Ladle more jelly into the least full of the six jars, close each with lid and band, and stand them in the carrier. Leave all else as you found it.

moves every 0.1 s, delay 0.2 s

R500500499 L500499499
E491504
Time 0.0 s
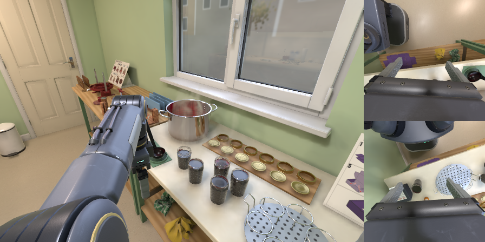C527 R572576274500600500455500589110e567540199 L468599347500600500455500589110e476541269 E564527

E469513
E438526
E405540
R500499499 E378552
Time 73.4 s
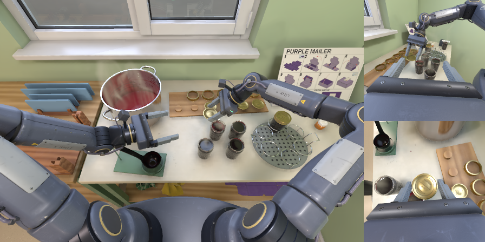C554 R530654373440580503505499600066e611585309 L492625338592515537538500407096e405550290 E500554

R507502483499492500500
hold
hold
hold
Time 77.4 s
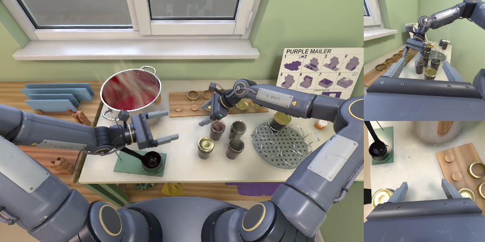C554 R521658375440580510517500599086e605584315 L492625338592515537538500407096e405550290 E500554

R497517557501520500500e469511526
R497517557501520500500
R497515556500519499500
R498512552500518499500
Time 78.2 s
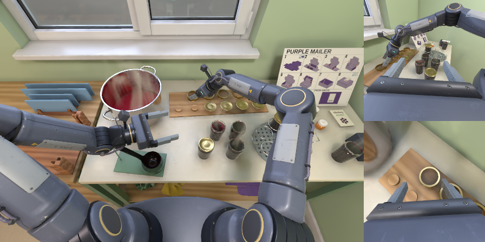C554 R517671422454580539565501576086e580597334 L492625338592515537538500407096e405550290 E500554

hold
hold
hold
R493511504
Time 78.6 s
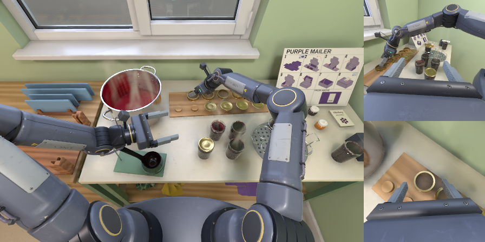C554 R517671425456580541569500573086e577597335 L492625338592515537538500407096e405550290 E500554

R488522509
R490525507
R497518503
R500513499
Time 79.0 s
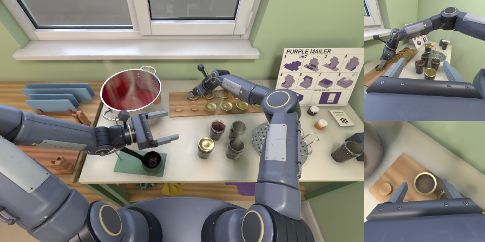C554 R514676427456580541568500573086e573602337 L492625338592515537538500407096e405550290 E500554

R501509498
R501505499
hold
hold
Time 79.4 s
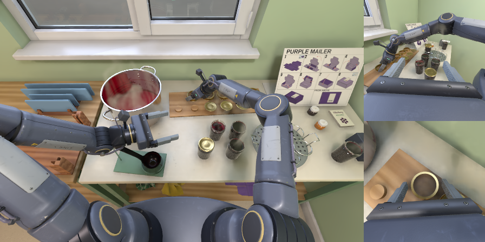C554 R513683428456580542569500573086e572607338 L492625338592515537538500407096e405550290 E500554

hold
R500499499500500501460
R500499499500500501460
R501499499500500500460
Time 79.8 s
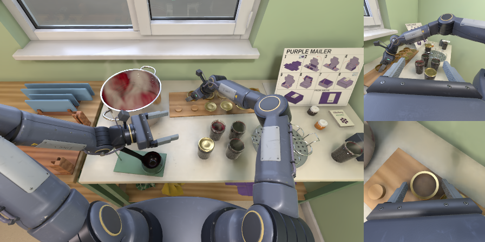C554 R514684428456580542569500573086e572608338 L492625338592515537538500407096e405550290 E500554

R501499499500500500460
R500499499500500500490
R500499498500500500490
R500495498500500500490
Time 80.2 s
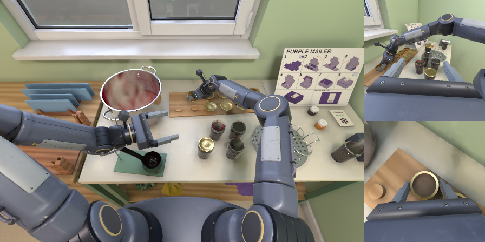C554 R514684428456580541568500573073e572608338 L492625338592515537538500407096e405550290 E500554

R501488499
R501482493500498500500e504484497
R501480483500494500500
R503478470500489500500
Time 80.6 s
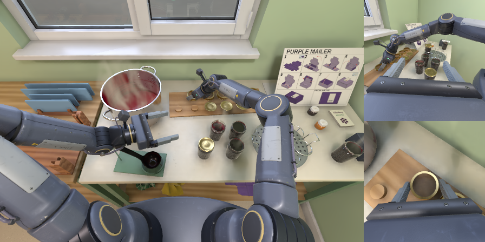C554 R514682428456580541569500573073e572607338 L492625338592515537538500407096e405550290 E500554

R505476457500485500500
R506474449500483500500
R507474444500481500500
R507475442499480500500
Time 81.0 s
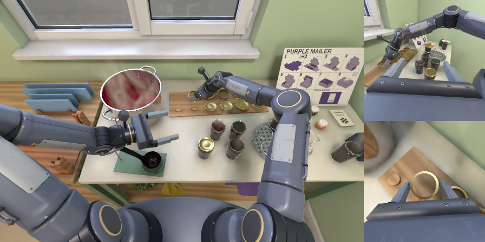C554 R515672416451580535557500582073e582597333 L492625338592515537538500407096e405550290 E500554

R507477441499481501500e531484475
R507478441499481501500e528484474
R507479439500480500500
R508481438500480500500
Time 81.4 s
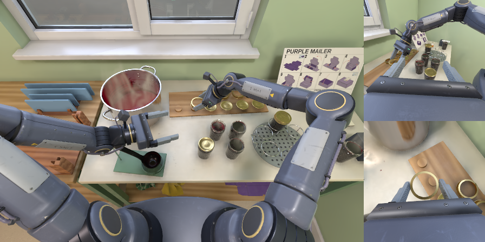C554 R518662393443580520533500594073e597588323 L492625338592515537538500407096e405550290 E500554

R508484439499481500500
R508486439499481500500
R508490439499481501500
R508495443499482501500e520506477
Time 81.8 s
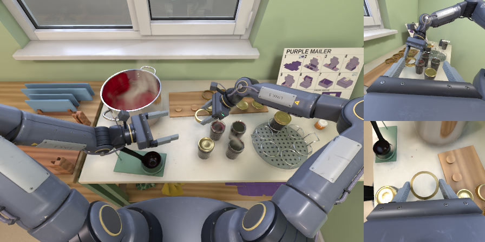C554 R522655370440580506509499600073e608582311 L492625338592515537538500407096e405550290 E500554

R507500452500485500500e517509482
R505502467500489500500e510506489
R502501485
hold
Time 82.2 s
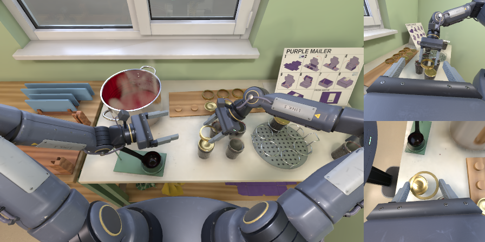C554 R526652343441580488480500598073e616582300 L492625338592515537538500407096e405550290 E500554

hold
hold
R496508498
R492515498
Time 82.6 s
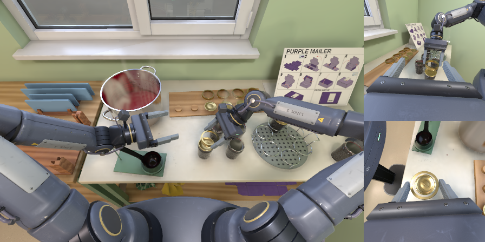C554 R526652339441580485475500597073e617582299 L492625338592515537538500407096e405550290 E500554

R493516498
R498514498
R500517499
R500520499
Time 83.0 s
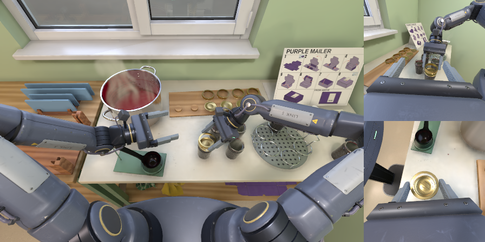C554 R524657339441580485475500597073e617585302 L492625338592515537538500407096e405550290 E500554

R500513499
R501505499
hold
hold
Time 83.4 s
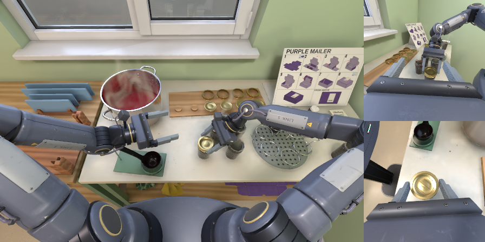C554 R524663339441579485476500597073e617589304 L492625338592515537538500407096e405550290 E500554

hold
hold
hold
hold
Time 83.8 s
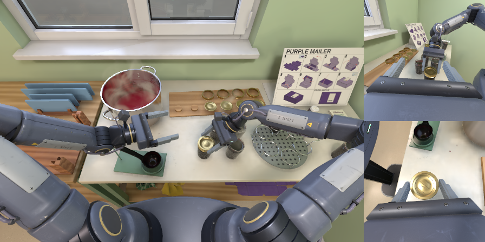C554 R524663339441579485476500597073e617589304 L492625338592515537538500407096e405551291 E500554

R500505499500500499513
hold
hold
hold
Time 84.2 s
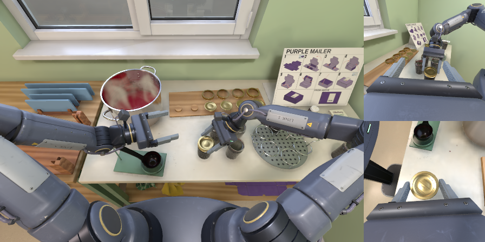C554 R524663339441579485476500597073e617589304 L492625339592515537538500407096e405550291 E500554

R500499498501497498500
R501497498503488492500
R500497498506479486500
R500499499508474484500
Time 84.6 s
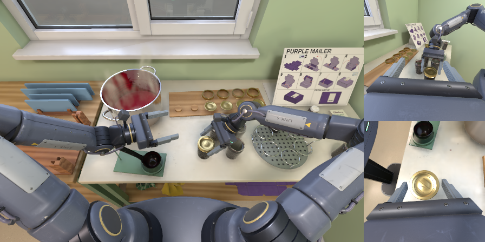C554 R524665339442580484474500597086e617589304 L492625338592515537538500407096e405550290 E500554

R500501498509471484500
R501501499510469486500
R502502499511468488500
R502502499512466490500
